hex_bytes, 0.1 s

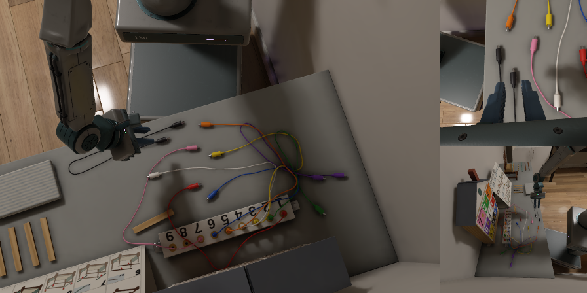R -186 1207 282, 49 85 17, 35 -2 -94, 20. Camera 1309, -1 98 21, 100 1 0

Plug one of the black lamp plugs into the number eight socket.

7ED7F48347FE823807D09
